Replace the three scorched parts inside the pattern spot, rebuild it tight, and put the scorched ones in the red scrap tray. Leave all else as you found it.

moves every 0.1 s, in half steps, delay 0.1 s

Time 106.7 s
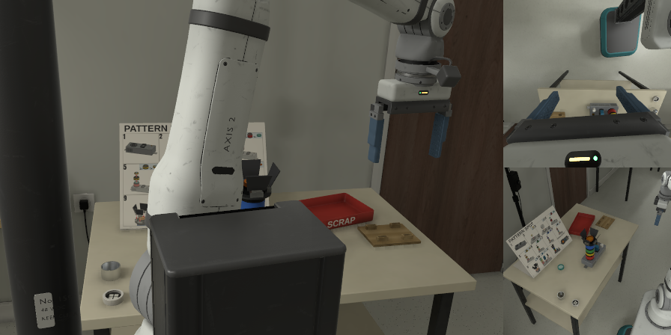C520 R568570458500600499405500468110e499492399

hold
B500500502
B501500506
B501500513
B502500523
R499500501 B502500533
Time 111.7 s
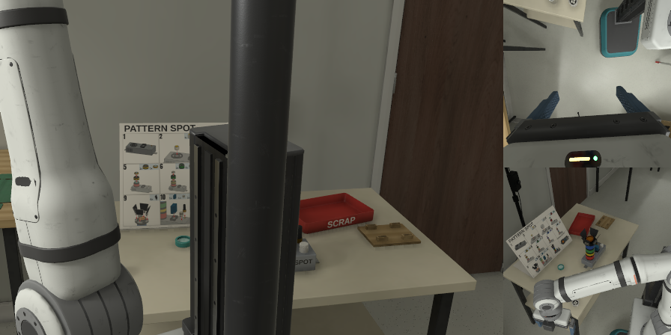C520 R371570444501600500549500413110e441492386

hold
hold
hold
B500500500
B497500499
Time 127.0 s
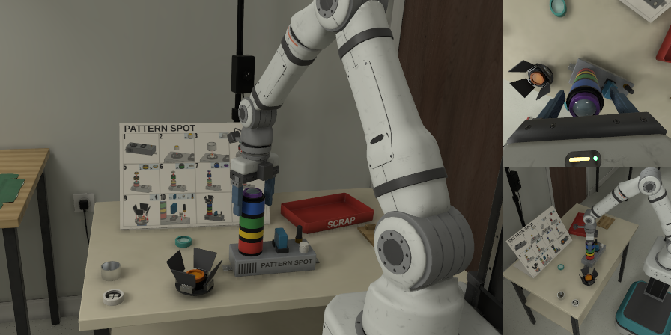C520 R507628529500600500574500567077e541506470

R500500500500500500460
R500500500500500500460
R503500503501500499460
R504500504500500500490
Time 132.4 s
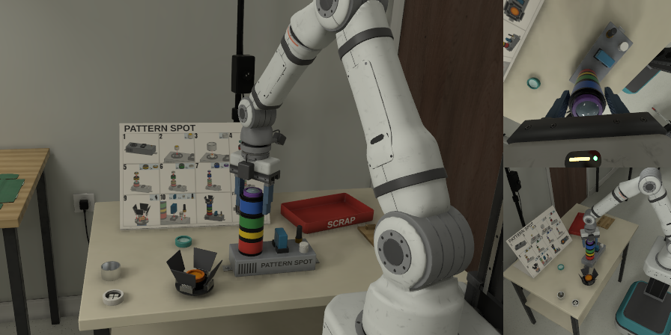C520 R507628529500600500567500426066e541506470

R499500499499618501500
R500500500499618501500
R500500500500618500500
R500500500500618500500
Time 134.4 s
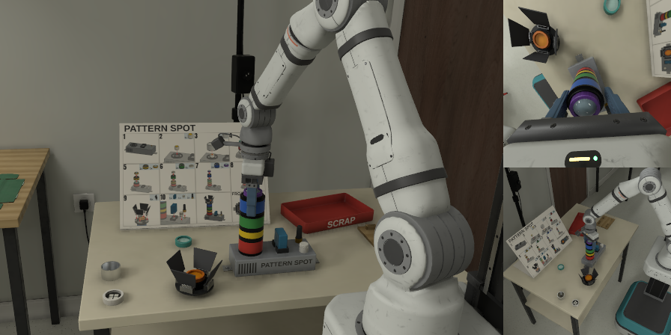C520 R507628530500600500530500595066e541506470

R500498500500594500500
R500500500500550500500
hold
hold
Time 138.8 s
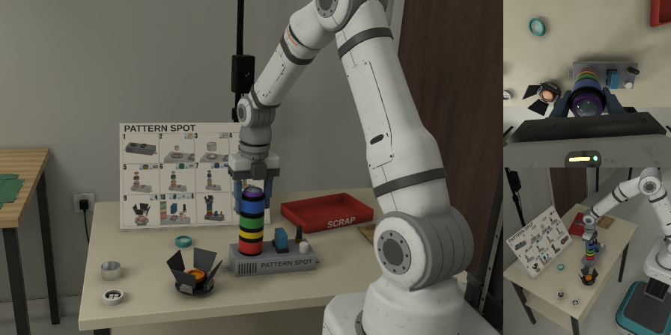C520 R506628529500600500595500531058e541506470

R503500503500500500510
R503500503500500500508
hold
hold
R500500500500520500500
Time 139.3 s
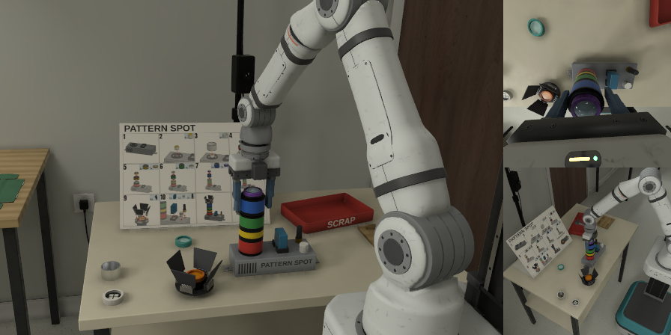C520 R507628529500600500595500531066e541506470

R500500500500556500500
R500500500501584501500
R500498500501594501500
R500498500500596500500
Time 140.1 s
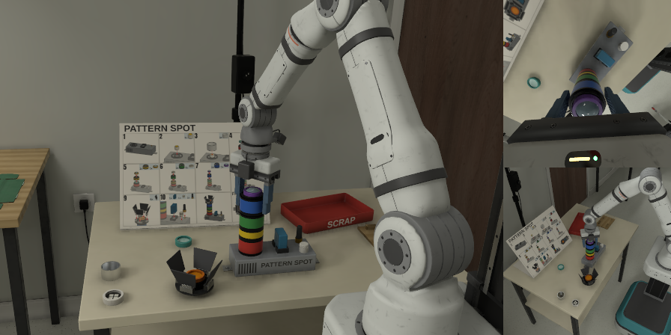C520 R507628529500600500570500429066e541506470

R499500501500540500500
hold
hold
hold
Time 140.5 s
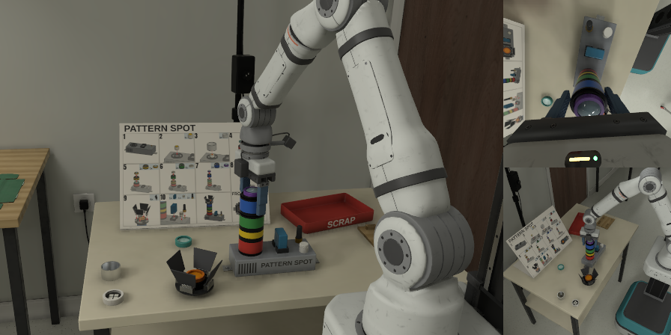C520 R507628530500600500550500413066e541506470

R500500500500500500460
R501500499500500500460
R501500499500500500460
hold
R499500501500500500460
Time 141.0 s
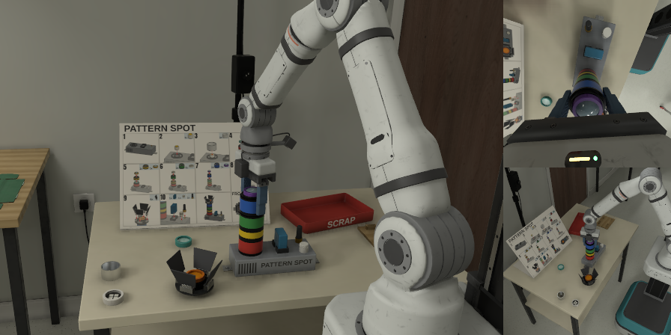C520 R507628529500600500550500413059e541506470

R499500501500500500490
R499498501500478500490
R499498501500442500490
R499496501500416500500
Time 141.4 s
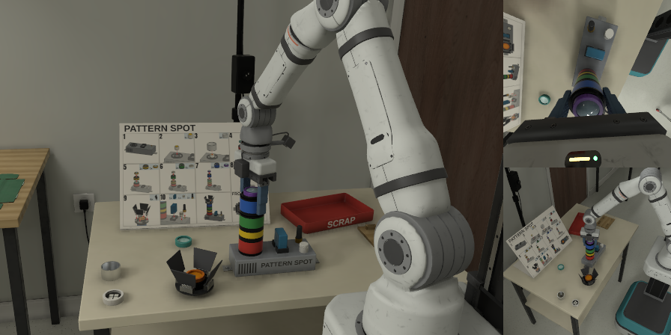C520 R507628529500600500564500423059e541506470

R499496501500406500500
R500496500500404500500
R500496500500404500500
R501496501500404500500
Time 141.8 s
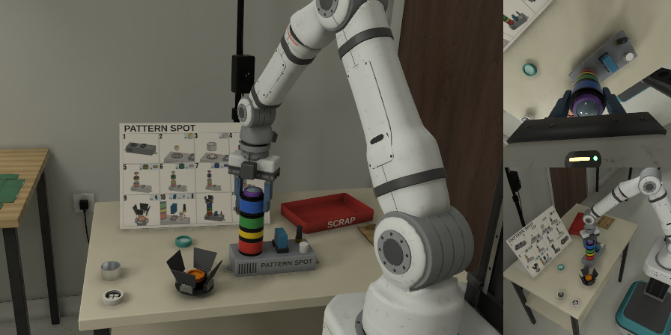C520 R507628529500600500598500480059e541506470

R503496500500404500500
R503496500500424500500
R503494500501460499500
hold
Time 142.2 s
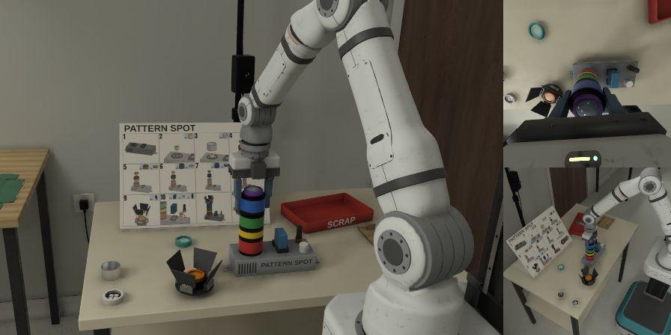C520 R506627529500600500595500531059e541506470

hold
hold
hold
R499476499500508500500
R496456499499522501500
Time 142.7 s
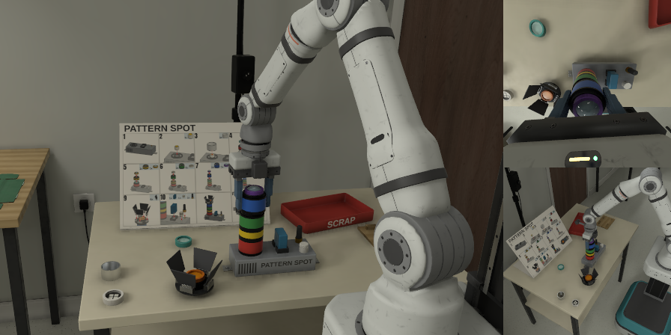C520 R507627529500600500595500530059e542505469

R476450499499554501500
R453466500500584500500
R428488500499604499500
R412508499500612500500
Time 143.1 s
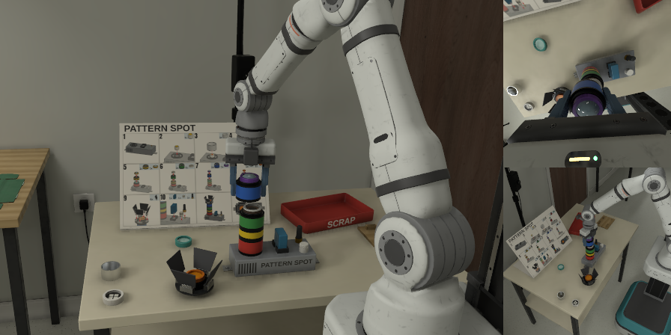C520 R500618529500600500599500487059e540505467

R401526500499616501500
R394540501499616501500
R392554500499616501500
R395564500500614500500
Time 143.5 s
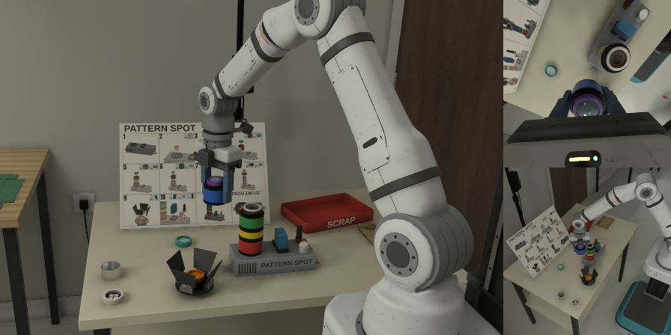C520 R480624529500600500559499419059e526513472

R401574500501610501500
R408582501501608501500
R419592501501606501500
R434598500499600501500
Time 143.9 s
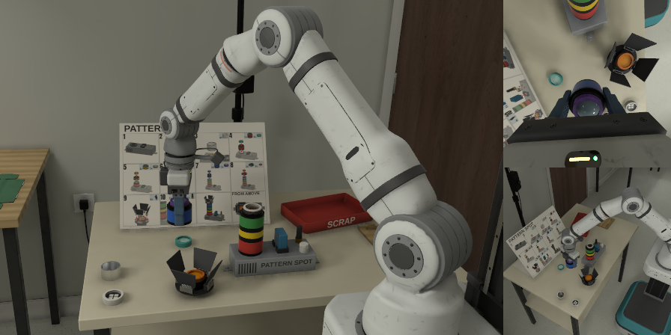C520 R460640529501600500485500401059e512528477

R455596501499584501500
R475586501500566503500
R490566502501540501500
R499548501501518501500
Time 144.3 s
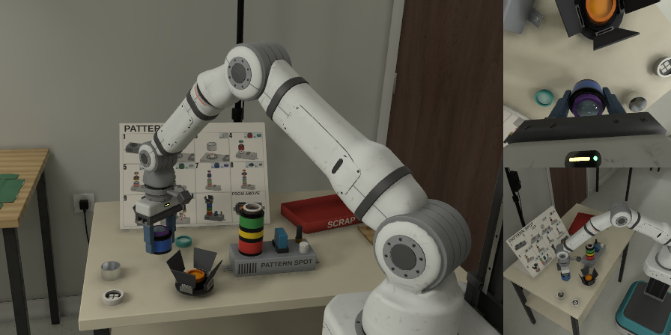C520 R452659529500600500436500424059e504541482

R501532501500504500500
R503520500
R500508500
hold
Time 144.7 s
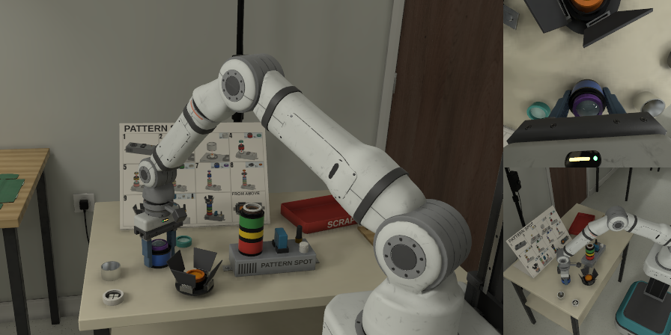C520 R452665529500600500433500426059e502544483

hold
R500502500
R500504500
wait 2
R500506500500500500510
R500506500500500500508
hold
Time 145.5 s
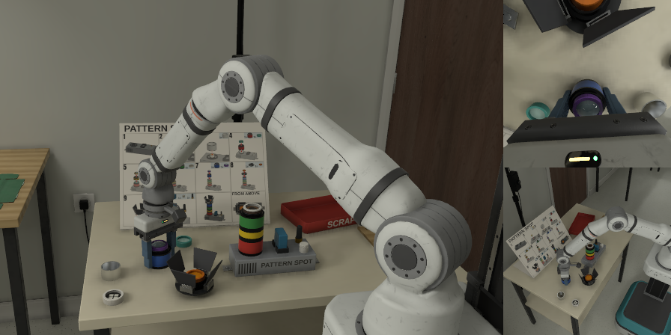C520 R451665529501600500433501426059e502544483

R500504500
hold
hold
R500486500
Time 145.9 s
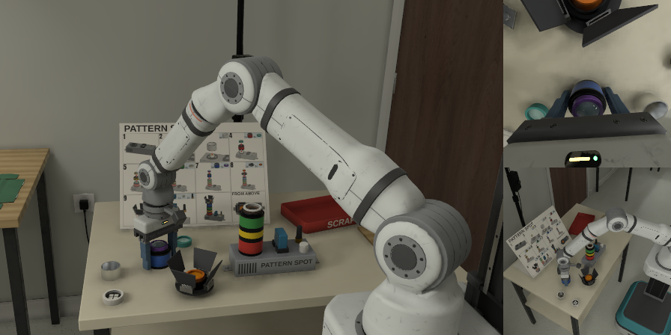C520 R452666529501600500433500426067e502545483

R500462500
R500434500
R501418499
R506412500500514500500
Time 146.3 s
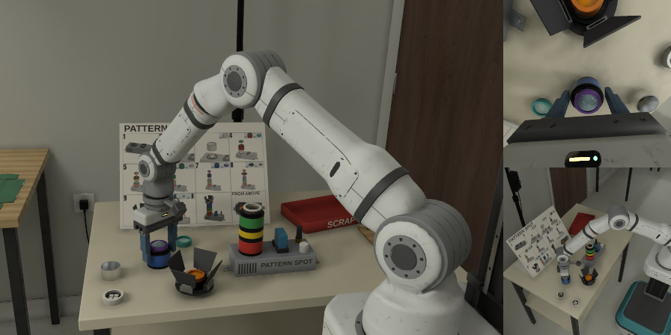C520 R451657529500600500433500426067e505538480

R511416500499542501500
R527422501499570501500
R544430500500592500500
R561436500500606500500
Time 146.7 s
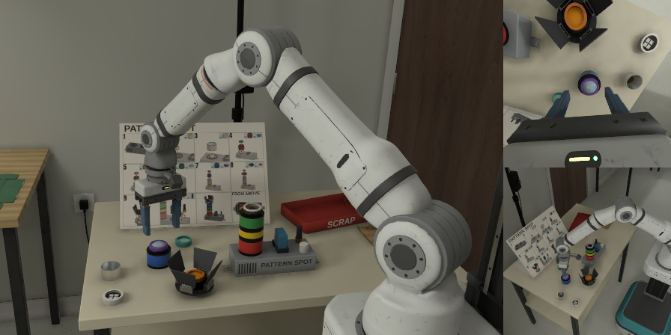C520 R455640529500600500412500453067e512527476

R569444500500610500500
R575450499499610499500
R578454499499610499500
R578458499500610500500
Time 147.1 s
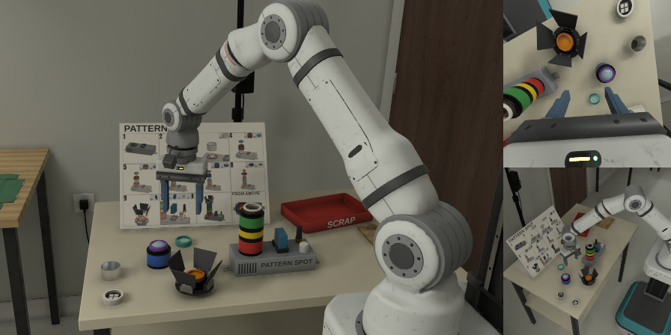C520 R469629529500600500404500529067e523516473

R579462501500610500500
R578468499499610501500
R578472499499610501500
R578476499499610499500
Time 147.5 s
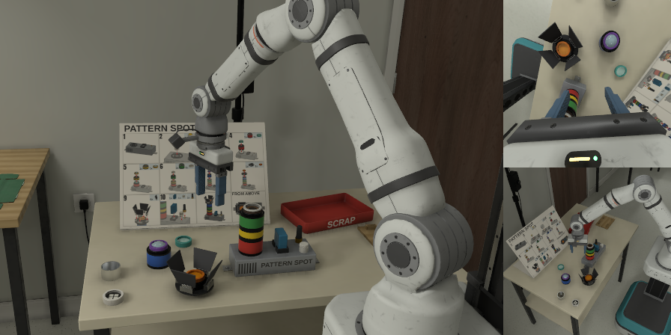C520 R486622529499600500452500588067e534508469

R575482499499610499500
R568492501499610499500
R562502501500610500500
R552518500500602500500
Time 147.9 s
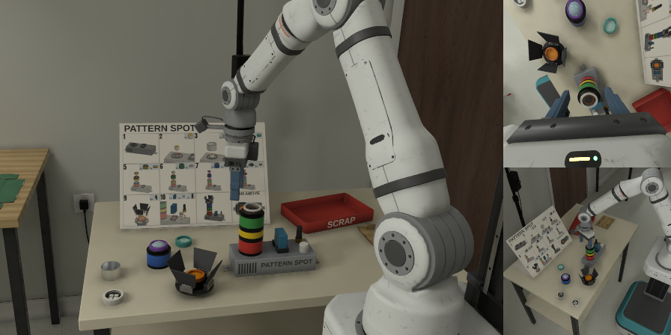C520 R500619529500600500528500596067e541504466

R535534501500588500500
R520544499499560499500
R506544500500530497500
R500532500
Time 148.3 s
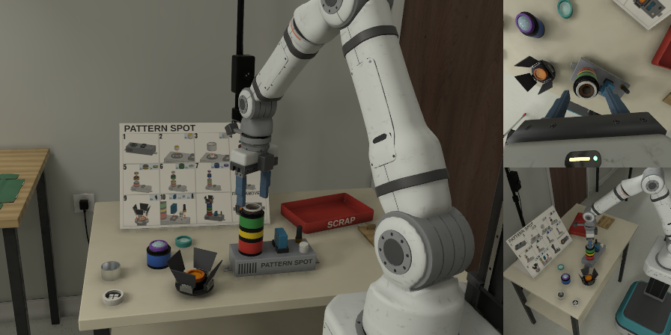C520 R507625530500600500574500568067e541506469

R499514499500500500500
R500502500
hold
hold
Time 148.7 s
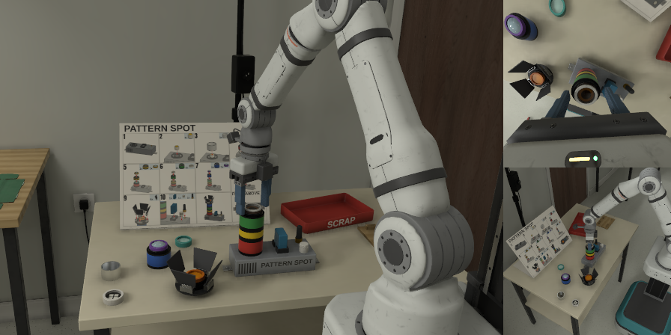C520 R507628529500600500574500567067e541506470

R500500500500500500475
R500500500
hold
hold
hold
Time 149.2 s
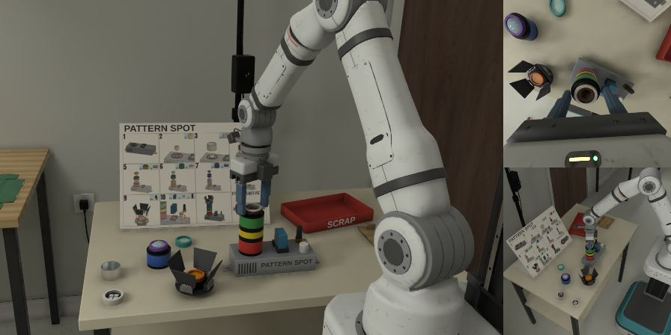C520 R507628529500600500574500567054e541506470

hold
hold
hold
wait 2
R504480504501494499500
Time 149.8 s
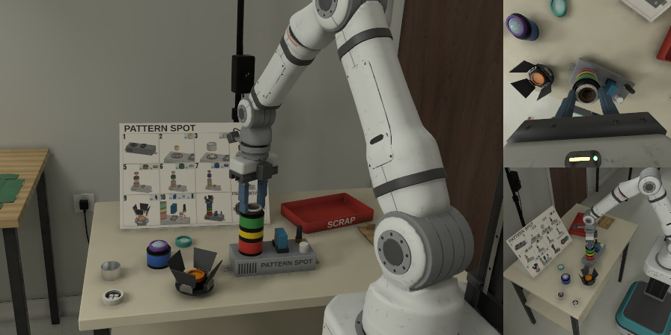C520 R507628529500600500575500567043e541506470

R509460508501488499500
R525450526501476501500
R544460547500464500500
R561476572500458500500
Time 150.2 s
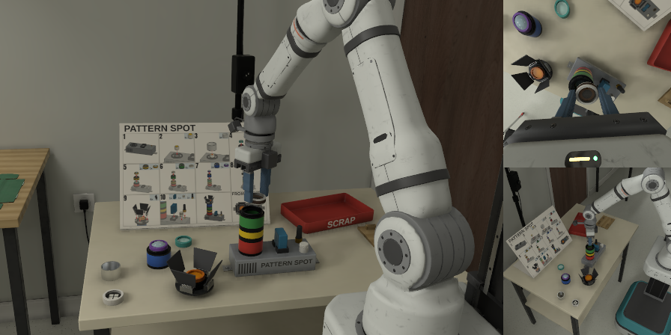C520 R511620534500600500563500578043e545504469

R573490586501460499500
R582502591500464500500
R582508591500466500500
R580516593501466499500
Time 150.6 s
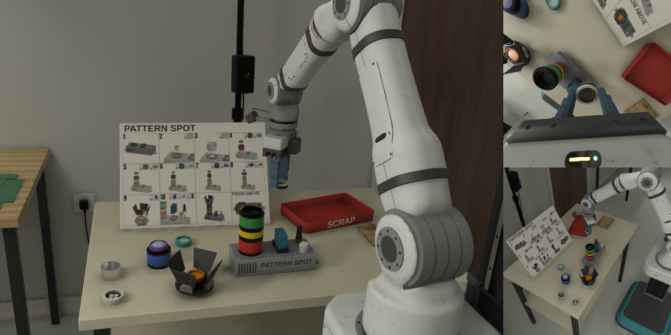C520 R527620552499600500540501592043e550509479

R579520591501466499500
R577524590501466499500
R579526589501466499500
R579530589501466499500
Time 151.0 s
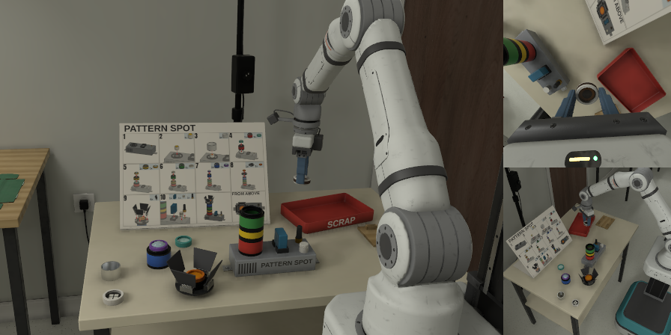C520 R543624571500600500517500599043e556519492

R577534587500464500500
R574540587500462500500
R573544586501460499500
R571552582501456499500
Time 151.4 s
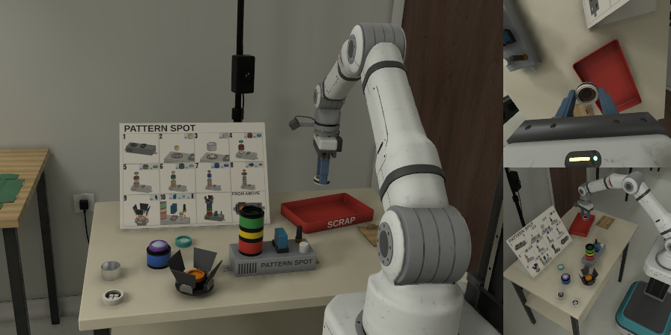C520 R558632589500600499490501600043e563534506

R567562575501454499500
R552570558501454501500
R535570542503458500500
R516558521501474499500
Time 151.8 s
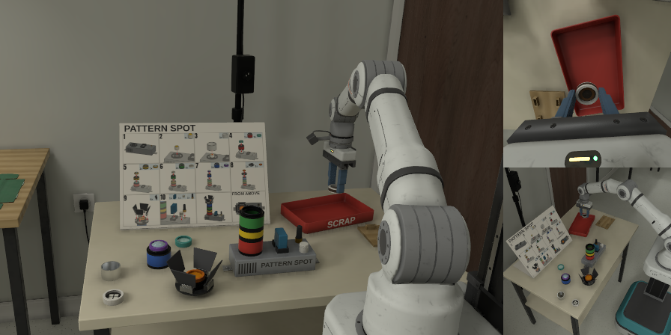C520 R569646602500600500460500592043e569552516

R504542507501488499500
R499522501
hold
hold
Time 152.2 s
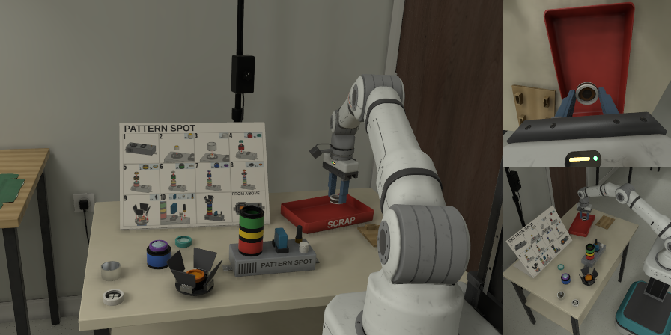C520 R570652603500600500455500589043e569556517

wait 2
R509504503500502500500
R516512507
R516530507500502500500
R507544504
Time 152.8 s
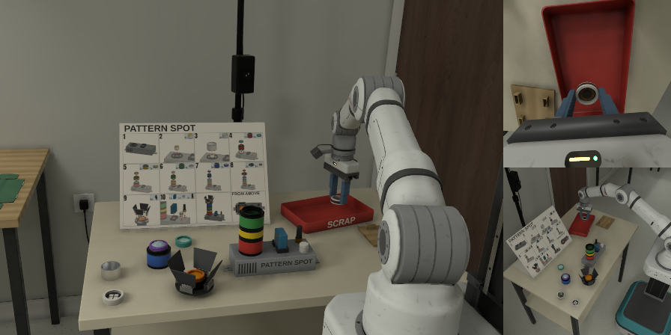C520 R572653604500600500456500590043e570559518

R500548500
R499538501
R500526500
R500516500
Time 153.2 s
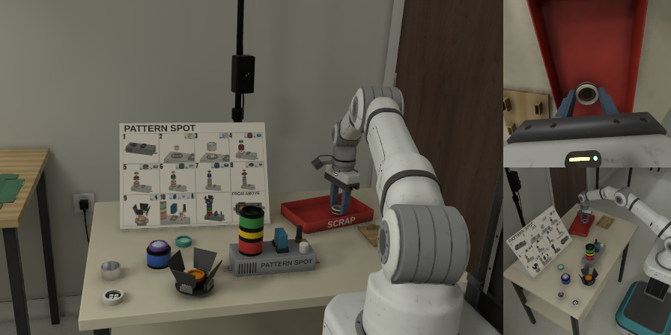C520 R572662604500600500456500590043e570564520

R499508499
hold
hold
hold
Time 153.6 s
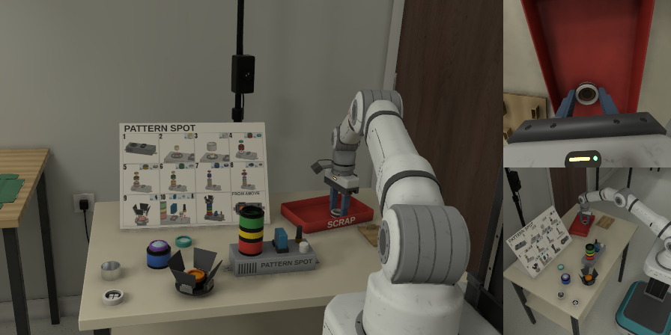C520 R572664604500600500456500590043e570564520

R500500500500500500519
hold
hold
hold
hold
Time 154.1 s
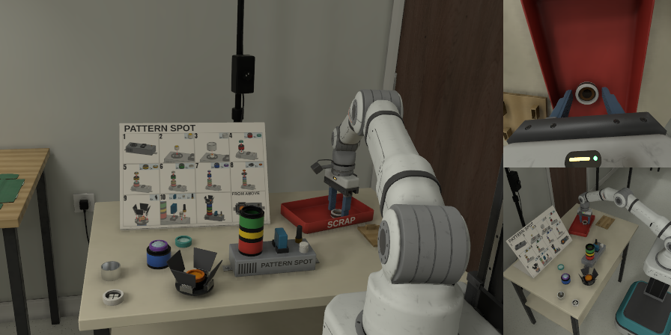C520 R572664604500600500456500590062e570565520

hold
R500484500
R500460500
R494432494500502500500
R484416485500506500500
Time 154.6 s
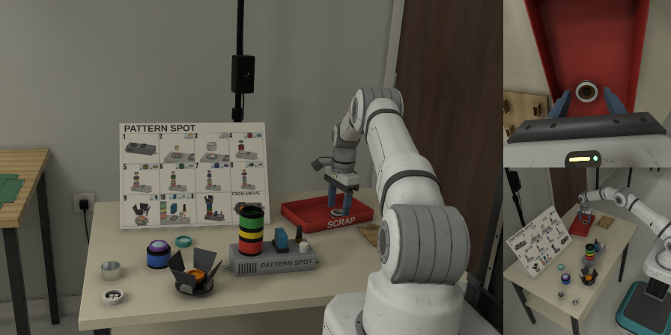C520 R572659604500600500456500590062e570560519

R462410470500510500500
R441414452499508501500
R422424437499506501500
R413436429
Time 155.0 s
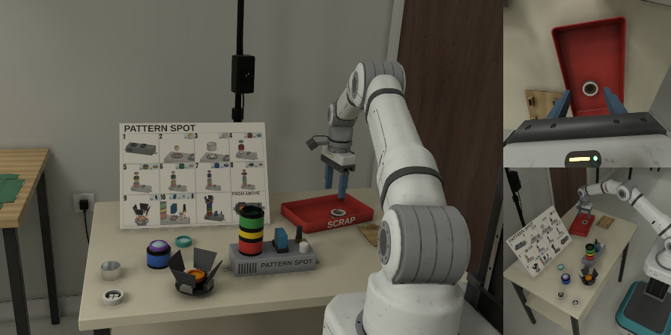C520 R563641597500600500461500592062e565541510

R406448425
R405456423
R403464422499498499500
R402468420499496499500
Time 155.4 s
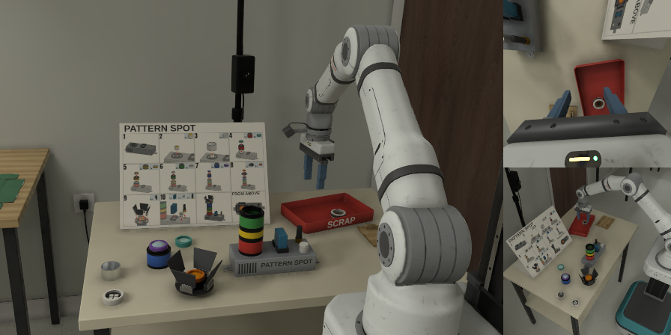C520 R544631581500600501462500592062e555526499

R400472419499494501500
R400476419499494501500
R402480418499494501500
R400484419500492500500
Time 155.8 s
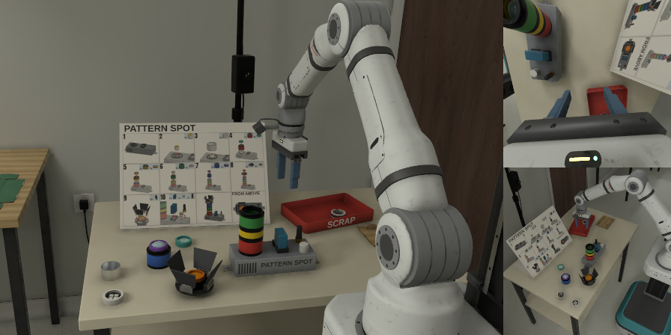C520 R524625564500600500458500591062e547517487

R400486419500490500500
R400488419499490501500
R399492418499490501500
R399496418499488501500
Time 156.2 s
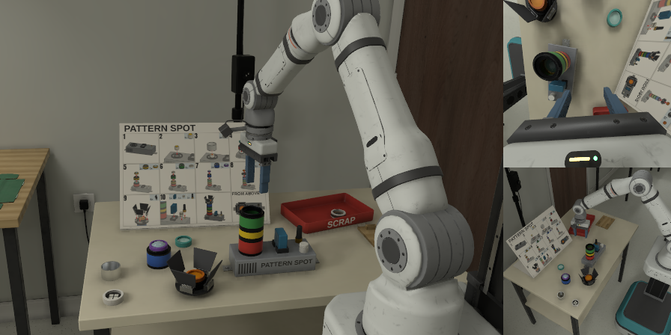C520 R504623547500600500452500588062e538512477

R399500418500488500500
R399502418500488500500
R399506418499488501500
R402510418499488501500
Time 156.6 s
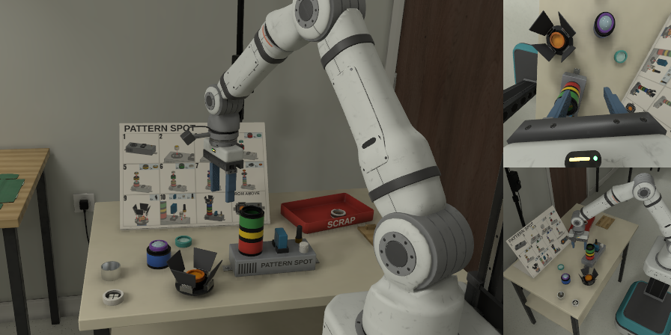C520 R483623530501600501445500584062e529511469

R402516418499490501500
R400520419499490501500
R402526420500490500500
R403532422500492500500
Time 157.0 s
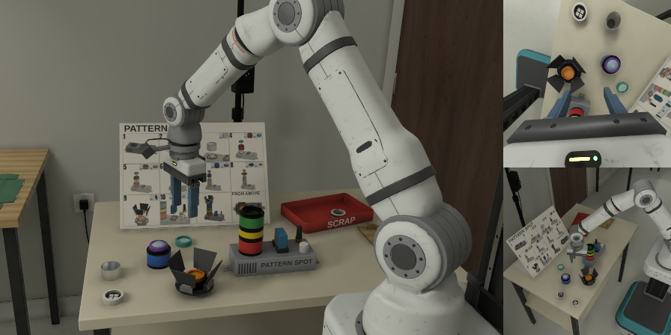C520 R463626513500600500439500579062e519513463

R406540422499494501500
R408550426499494501500
R416566431
R425582440500500500500
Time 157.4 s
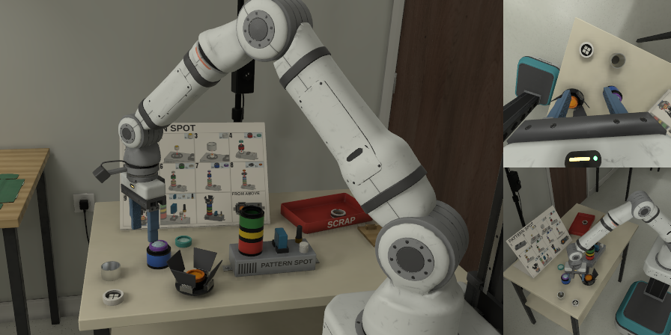C520 R444635498500600500435500576062e505521459

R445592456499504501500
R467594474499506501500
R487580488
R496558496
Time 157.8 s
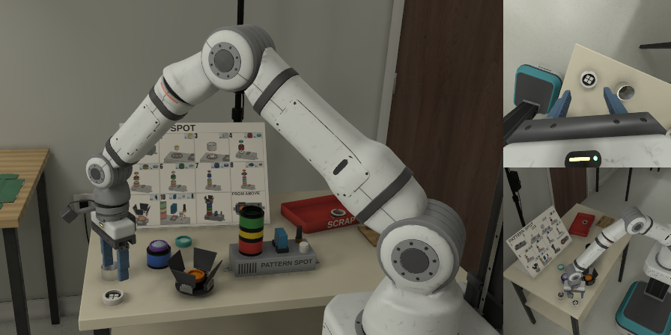C520 R434654489501600500437501578062e494533459

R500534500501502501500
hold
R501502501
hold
